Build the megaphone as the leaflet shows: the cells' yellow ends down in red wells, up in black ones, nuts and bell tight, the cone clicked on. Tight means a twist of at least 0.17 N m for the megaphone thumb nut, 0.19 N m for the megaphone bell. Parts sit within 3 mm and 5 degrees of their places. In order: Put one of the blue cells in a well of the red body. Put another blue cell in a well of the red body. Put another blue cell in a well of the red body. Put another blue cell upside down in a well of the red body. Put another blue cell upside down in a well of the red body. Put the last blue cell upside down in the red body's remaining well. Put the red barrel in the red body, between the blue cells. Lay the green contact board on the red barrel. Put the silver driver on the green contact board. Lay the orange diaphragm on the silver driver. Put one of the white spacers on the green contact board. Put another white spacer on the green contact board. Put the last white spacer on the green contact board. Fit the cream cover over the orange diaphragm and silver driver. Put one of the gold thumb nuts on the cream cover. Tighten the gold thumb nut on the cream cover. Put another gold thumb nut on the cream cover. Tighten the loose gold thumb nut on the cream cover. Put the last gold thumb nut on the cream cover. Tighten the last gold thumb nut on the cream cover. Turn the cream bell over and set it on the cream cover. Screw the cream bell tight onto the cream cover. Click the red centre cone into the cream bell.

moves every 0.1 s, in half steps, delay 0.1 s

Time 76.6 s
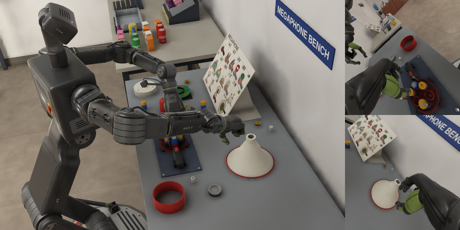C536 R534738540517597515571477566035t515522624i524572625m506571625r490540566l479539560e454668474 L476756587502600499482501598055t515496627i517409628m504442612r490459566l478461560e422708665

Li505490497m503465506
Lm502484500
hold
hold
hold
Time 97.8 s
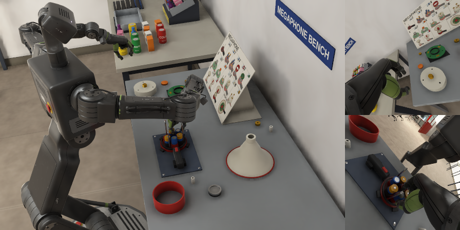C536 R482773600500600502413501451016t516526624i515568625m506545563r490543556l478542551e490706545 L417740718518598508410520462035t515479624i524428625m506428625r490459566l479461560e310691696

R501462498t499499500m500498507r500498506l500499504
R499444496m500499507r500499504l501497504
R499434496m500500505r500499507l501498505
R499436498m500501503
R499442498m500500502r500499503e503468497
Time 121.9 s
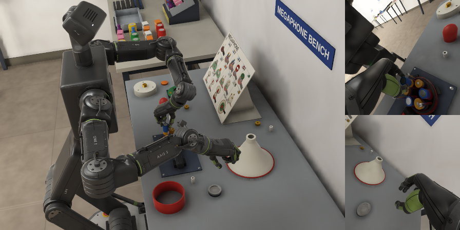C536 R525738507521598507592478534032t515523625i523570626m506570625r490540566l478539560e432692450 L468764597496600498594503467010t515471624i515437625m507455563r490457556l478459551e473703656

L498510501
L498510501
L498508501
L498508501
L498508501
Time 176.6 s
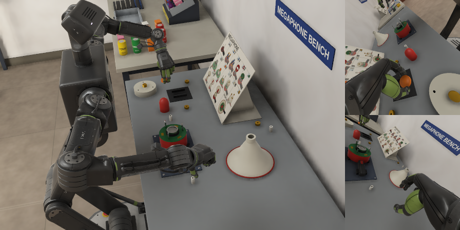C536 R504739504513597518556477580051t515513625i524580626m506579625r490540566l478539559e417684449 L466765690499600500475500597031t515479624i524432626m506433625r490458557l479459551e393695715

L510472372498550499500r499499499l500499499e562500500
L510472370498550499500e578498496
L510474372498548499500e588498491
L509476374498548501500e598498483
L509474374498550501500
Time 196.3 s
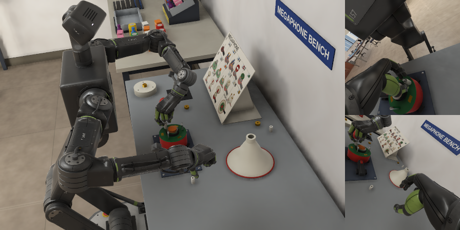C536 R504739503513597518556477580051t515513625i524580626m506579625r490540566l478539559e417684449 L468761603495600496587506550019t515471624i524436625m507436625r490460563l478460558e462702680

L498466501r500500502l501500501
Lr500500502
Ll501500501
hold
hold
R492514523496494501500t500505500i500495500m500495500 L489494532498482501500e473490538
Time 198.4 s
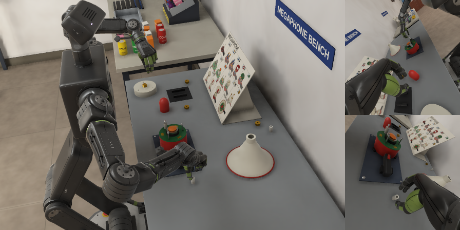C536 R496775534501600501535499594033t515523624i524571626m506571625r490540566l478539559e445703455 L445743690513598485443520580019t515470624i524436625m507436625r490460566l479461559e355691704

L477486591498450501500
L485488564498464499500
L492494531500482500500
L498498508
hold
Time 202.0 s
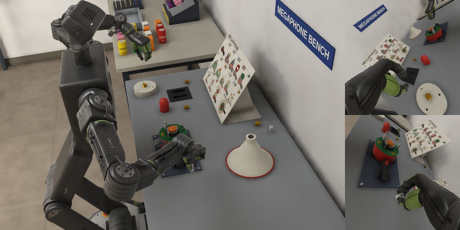C536 R495765541501600501534499594006t515535624i524555625m506556625r490541557l478540552e447703456 L441740708517598487420521556019t515470624i524436625m507436625r490460566l479461559e349690700

R489444603500496500500t502510497l500501499e577522544
R488450606500496500500e585526554
R488454606500496500500t501510497m500496498r500502499
R488456606500496500500
R485456608502494501500
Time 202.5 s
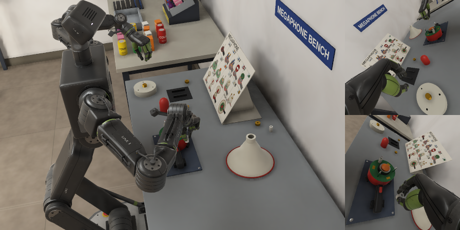C536 R491752570501600501530499595005t515535624i524555626m506556625r490543556l478541551e470710472 L441740708516598487420521556019t515470624i524436625m507436625r490460566l479461559e349690700

R485462608i498493497
R486476606500496500500
R486494596500496500500
R492520558
R497536520
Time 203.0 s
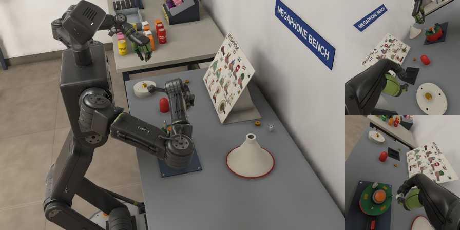C536 R488748596500600500526500596005t515535624i523555625m506556625r490543556l478541551e486715497 L441741708516598487420521556019t515470624i524436625m507436625r490460566l479461559e349690700

R499528498
hold
hold
hold
hold
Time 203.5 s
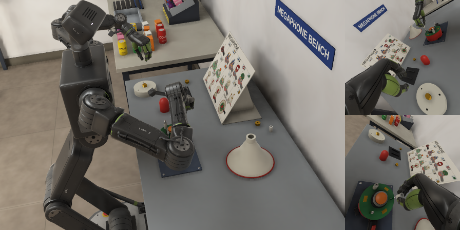C536 R488752596500600501527499596005t515535624i523555625m506556625r490543556l478541551e485717497 L441740708516598487420521556019t515470624i524436625m507436625r490460566l479461559e349690699

hold
hold
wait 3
R499498498
hold
hold
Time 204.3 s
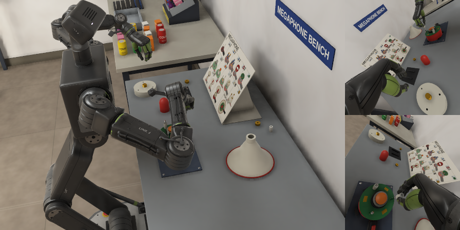C536 R487752596500600501527499596005t515535624i523555625m506556625r490543556l478541551e485717497 L441740708516598487420521556019t515470624i524436625m507436625r490460566l479461559e349690699

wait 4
R499500496502500501500
R499502496504500501500
R497504495
R497506497504500501500
R499506498
R499506498502500499500
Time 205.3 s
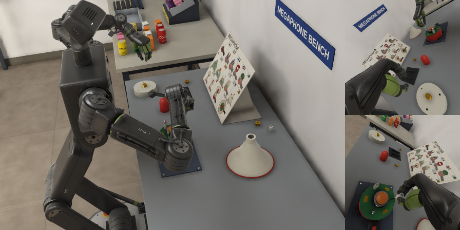C536 R487753596499600504527497596005t515535624i523555625m506556625r490543556l478541551e484718495 L441740708516598487420521556019t515470624i524436625m507436625r490460566l479461559e349690699

R499508498
R499510498
R501510498
R501510498
R499510498
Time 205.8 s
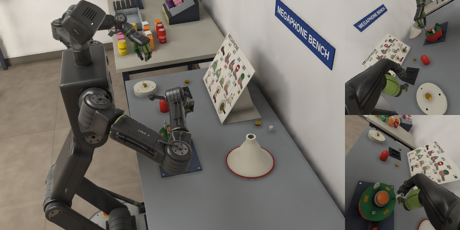C536 R487756596500600504527496596005t515535624i523555625m506556625r490543556l478541551e483720495 L441740708517598487420521556019t515470624i524436625m507436625r490460566l479461559e349690699

R499510498
R499510498
R499510498
R499510498
R499510498e501498498
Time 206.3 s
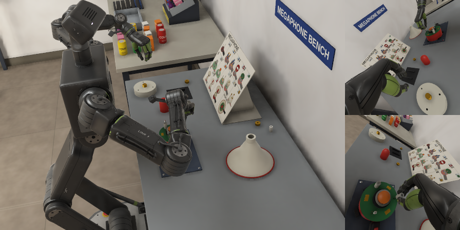C536 R487759596500600504527496596005t515535624i523555625m506557625r490543556l478541551e482722495 L441740708517598487420521556019t515470624i524436625m507436625r490460566l479461559e349690699

R499508496
R499508496
R499510498
R499510498
R499510498
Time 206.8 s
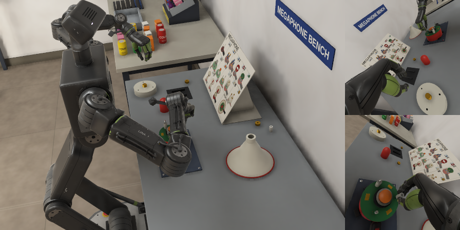C536 R487762596500600504527496596005t515536624i523555625m506557625r490543556l478541551e482722494 L441740708516598487420521556019t515470624i524436625m507436625r490460566l479461559e349690699

R499508496
R499508496
R499510496
R499512498
R499508498
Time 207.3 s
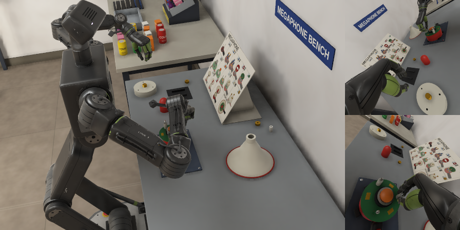C536 R487765596500600504527496596005t515536624i523555625m506557625r490543556l478541551e481723494 L441740708516598487420521556019t515470624i524436625m507436625r490460566l479461559e349690699

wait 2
Rt501505499i499496499m500498499
Rt500499500i500499500m500499500
Rt500498500i500502500m500502500
Rt500496500i500504500m500504500
Rt500496500i500504500m500505500
Rt500498500i500503500
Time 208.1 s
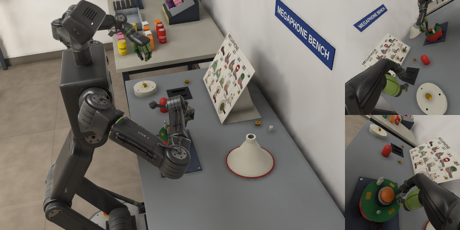C536 R487766596500600504527496596012t514532624i524559626m506560625r490543556l478541551e481724494 L441740708516598487420521556019t515470624i524436625m507436625r490460566l479461559e349690699

R501498498i500504500r500499502l500499501
Rt501499500m500501500r500497503l501497503
R501486498r500499505l501498505
R499466498i500501500r500499503
R499452498r500500502l500500502
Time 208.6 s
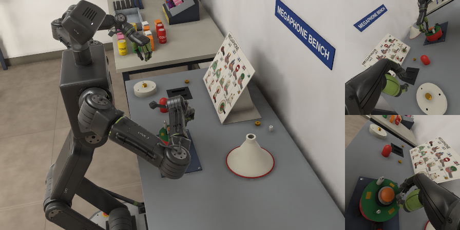C536 R487764596500600504527496596018t515530624i524563626m506563625r490541560l479539555e482722494 L441740708516598487420521556019t515470624i524436625m507436625r490460566l479461559e349690699

R499446498r500500502l500500502
R499458498r500500502
Rr500500502
Rr500500502l501500502
R499498498r500500502
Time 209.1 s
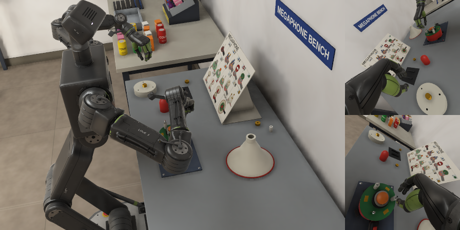C536 R487754596500600504527496596018t515530624i524563626m506563625r490541563l479539558e484718495 L441740708517598487420521556019t515470624i524436625m507436625r490460566l479461559e349690700

Rr500500502
Rl500500501
Rr500499501
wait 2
R501466498
R501436498
R500428500
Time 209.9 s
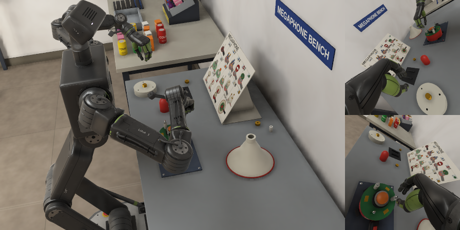C536 R487750596500600505527496596018t515530624i524563626m506563625r490540566l479539560e485715495 L441740708516598487420521556019t515470624i524436625m507436625r490460566l479461559e349690700

R498440499
R499462498
hold
hold
hold
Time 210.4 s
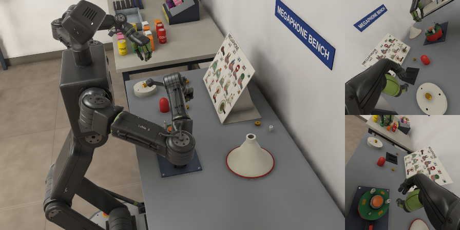C536 R487739596500600504527496596018t515530624i524563626m506563625r490540566l479539560e487711496 L441740708517598487420521556019t515470624i524436625m507436625r490460566l479461559e349690700

B504500500
B514500500
B528499499
B540498499
B545498499
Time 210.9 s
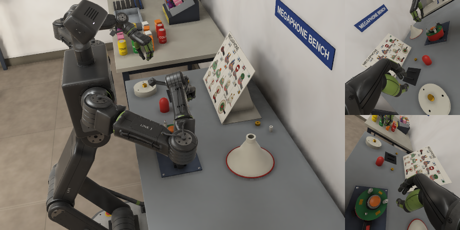C536 R493739597501600505527495596018t515530624i524563626m506563625r490540566l479539560e497711498 L448740709517598487420521556019t515470624i524436625m507436625r490460566l479461559e360690701

B544499499
B536499499
B523499499
hold
hold
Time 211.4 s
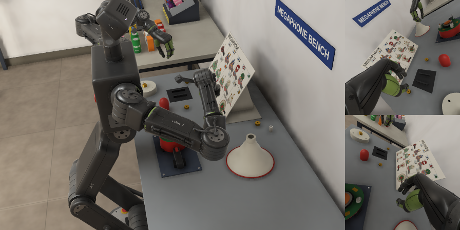C536 R515740599499600504527496596018t515530624i524563626m506563625r490540566l479539560e513711500 L470741712516598487420520556019t515470624i524436625m507436625r490460566l479461559e375690703

hold
hold
hold
hold
hold
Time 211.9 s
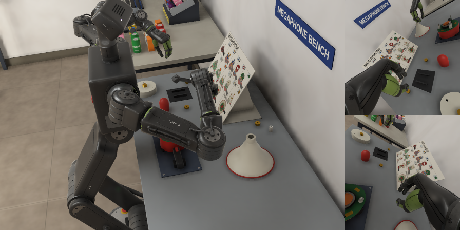C536 R513739599500600504527496596018t515530624i524563626m506563625r490540566l479539560e512711500 L468740712516598487420521556019t515470624i524436625m507436625r490460566l479461559e375690704

hold
hold
R527508501500508500500t500493501i500507500m501508500
R563522505500516500500
R593532509500522500500t500494500
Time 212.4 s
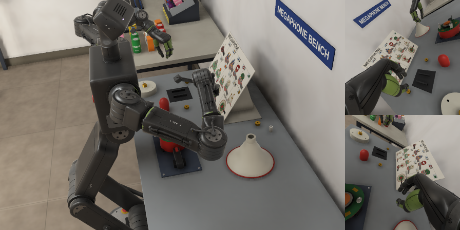C536 R517741600500600504531496595025t515527624i524567626m506567625r490540566l479539560e512712500 L468740712517598487420521556019t515470624i524436625m507436625r490460566l479461559e375690704

R611538510498526499500
R617540511498528499500
R617542511498528499500
R617542511500528500500e513506543
R616542509501528498500
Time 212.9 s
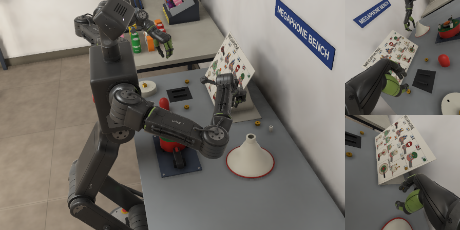C536 R548752603500600503553498585033t515523624i524570626m507571625r490540566l479539560e515715509 L468740712516598487420521556019t515470624i524436625m507436625r490460566l479461559e375690704

R618542509499528498500
R615548511499528498500
R609552511499528498500
R597556510499526498500
R565556505501516498500
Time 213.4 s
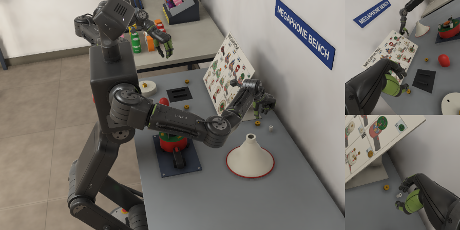C536 R579765606500600501573500568033t515523624i524570626m507571625r490540566l479539560e517718529 L468740712516598487420521556019t515470624i524436625m507436625r490460566l479461559e375690704

R531550502501508498500
R511530499501504496500
hold
hold
hold
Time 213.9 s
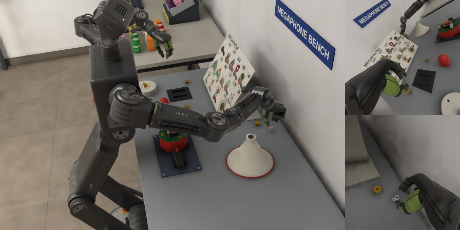C536 R586775606501600501577499564033t515523624i524570626m507571625r490540566l479539560e516721533 L468740711516598487420521556019t515470624i524436625m507436625r490460566l479461559e375690703

hold
hold
hold
R496496499
hold
hold
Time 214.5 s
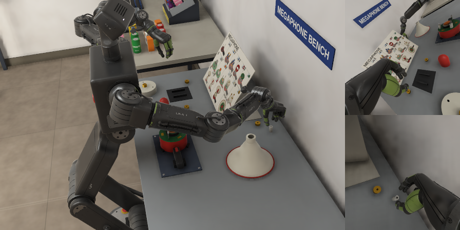C536 R585774607501600501577498564033t515523624i524570626m507571625r490540566l479539560e516721533 L468740712516598487420521556019t515470624i524436625m507436625r490460566l479461559e375690704

hold
R499514498t500505500i500494500m500495500
R499530498
R499534498499500502500i500494500m500495500
R499530496t500504500i500494500m500495500
R497516497i500494500m500495500
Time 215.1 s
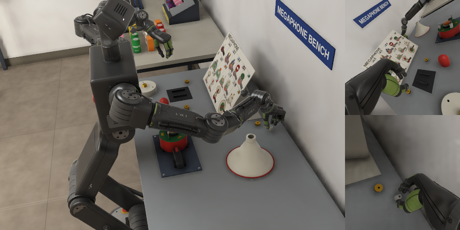C536 R586780607500600501577499564022t515528624i524564626m507566625r490540566l479539560e515724535 L468740712516598487420521556019t515470624i524436625m507436625r490460566l479461559e375690703

Rt500503500i500494499m500495500
R499498498t500504500i500494499m500495500
Rt500504500i500494500m500495500
Rt500504500m500495500
Rt500499500i500495500m500497500
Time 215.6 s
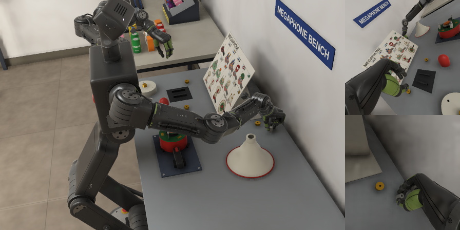C536 R586782606500600501577499564009t515532624i524555626m507558626r490540566l479539560e515724535 L468740712516598487420521556019t515470624i524436625m507436625r490460566l479461559e375690703

Rt500503499i499499499m499499499
Rt501509497i499498498m499497498r500501498l500501498
Rt501514496i499497498m499496498r500500497l501500497
Rt501512497r500500497l501500497
Rt501510497i499495498m500495497r500500497l501501497
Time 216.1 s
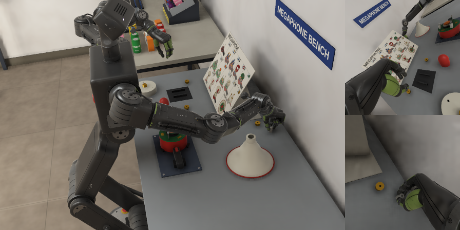C536 R586782606500600501577499564006t515535624i524554625m506557625r490540563l479539557e515724535 L468740712516598487420521556019t515470624i524436625m507436625r490460566l479461559e375690703

Ri498494498r500500497l501500498
R499492498r500500497l500500498
R499472498m500495498r500500497l500500498e506484493
R497446497501498498500e511474482
R477428494500488500500r500501498l500501498e510472463
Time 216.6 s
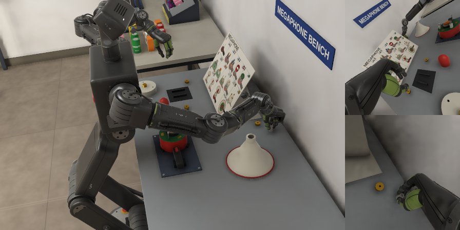C536 R586778607501600501577499564006t515535624i523554625m506557625r490540559l479540554e516721533 L468740712516598487420521556019t515470624i524436625m507436625r490460566l479461559e375690704

R454426487500474500500e506478446
R424434481500456500500e500484432
R401452477499442502500t500509497r499501498l500501499e491492425
R388462476501436502500e488496430
R388466476501436502500
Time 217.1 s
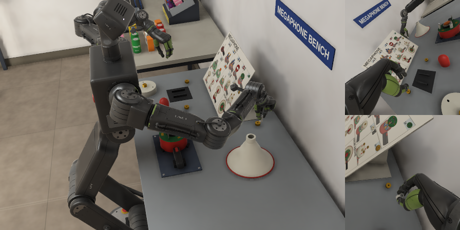C536 R567762603501600501549499587006t515535624i523554625m506557625r490541557l478541552e515718515 L468740711516598487420521556019t515470624i524436625m507436625r490460566l479461559e375689704

R388468476499436502500r500502499
R386472475499436502500
R388472476499436502500
R388474476499434502500
R388474476499434502500
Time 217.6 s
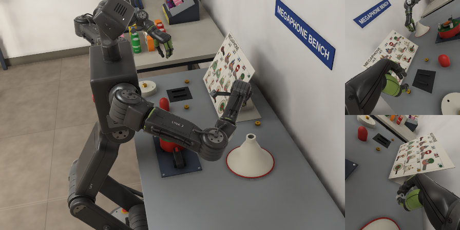C536 R538755597501600500492500600006t514535624i523554625m506557625r490543556l478541551e512717504 L468740712516598487420521556019t515470624i524436625m507436625r490460566l479461559e375689704

R389474474499436502500e497494487
R388476476499436502500e500492492
R388476476499436502500
R388476476499434502500
R388478476499434502500
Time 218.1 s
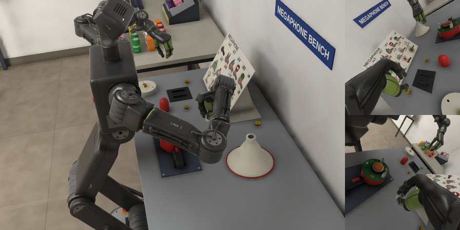C536 R508749591502600500437501578006t514535624i523554625m506557625r490543556l478541551e512716502 L468740712516598487420521556019t515470624i524436625m507436625r490460566l479461559e375690704

R390480476499436502500
R388484476499436502500
R391494474499438502500t502509498e512506541
R401506477499442502500e511510544
R436526485499462502500
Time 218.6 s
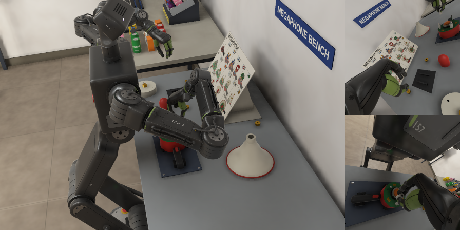C536 R478746584502600500405502530006t514534624i523554625m506557625r490543556l478541551e515717511 L468740712516598487420521556019t515470624i524436625m507436625r490460566l479461559e375689704

R471540494499484502500
R491528495499494502500
R499508498
hold
hold
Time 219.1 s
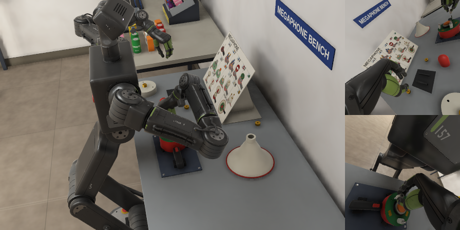C536 R472752583501600500402501517006t515534624i523554625m506557625r490543556l478541551e514721513 L468740711516598487420521556019t515470624i524436625m507436625r490460566l479461559e375689704

hold
hold
hold
R501500496
hold
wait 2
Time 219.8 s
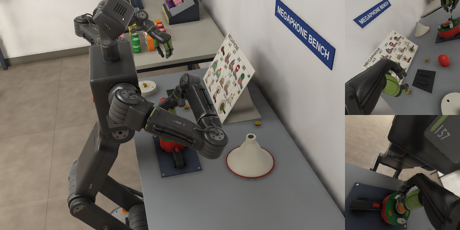C536 R472752583501600500402501517006t515534624i523554625m506557625r490543556l478541551e513721512 L468740712516598487420521556019t515470624i524436625m507436625r490460566l479461559e375689704

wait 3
R499502498
R498506499499500502500
R498508499
R498510499501500502500
R499510498
R499508498
